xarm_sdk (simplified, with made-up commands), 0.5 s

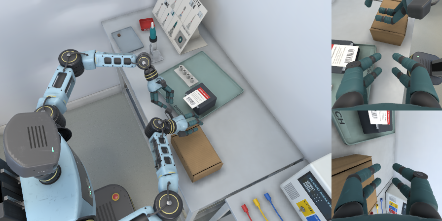R 618 79 152, 87 1 -49, 49 1 87, 24, tips 19 -20 131, 19 20 131, -19 20 131, -19 -21 131. L 544 236 141, 18 -66 -73, -97 -26 0, 22, tips 19 19 131, 19 -19 131, -19 -19 131, -19 19 131. Base. Camera 274 -364 1174, 21 47 -86, 91 -41 0
right.set_servo_cartesian([617.7, 79.2, 152.0, 119.0, 0.2, 90.7])
right.set_gripper_position(181)
right.move_thumb(18.6, -20.2, 130.8)
right.move_index(18.6, 19.8, 131.0)
right.move_middle(-18.6, 20.2, 131.1)
right.move_ring(-18.6, -20.6, 131.0)
left.set_servo_cartesian([543.6, 236.3, 140.5, -179.7, -42.9, -75.1])
left.set_gripper_position(169)
left.move_thumb(18.7, 19.4, 131.3)
left.move_index(18.6, -19.0, 131.2)
left.move_middle(-18.6, -19.1, 130.9)
left.move_ring(-18.6, 19.4, 131.0)
base.move(0.0, 0.0, 0.0)

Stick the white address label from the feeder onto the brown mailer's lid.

right.set_servo_cartesian([646.9, 92.6, 155.6, 120.3, -0.2, 91.2])
right.move_index(18.6, 19.6, 131.0)
right.move_middle(-18.6, 20.6, 131.1)
right.move_ring(-18.6, -21.1, 131.0)
left.set_servo_cartesian([542.7, 241.9, 140.5, -178.3, -42.6, -77.8])
left.set_gripper_position(168)
left.move_thumb(18.7, 19.6, 130.8)
left.move_index(18.6, -18.9, 131.2)
left.move_middle(-18.6, -18.7, 131.0)
left.move_ring(-18.6, 19.8, 131.1)
base.move(-0.1, 0.0, 0.0)
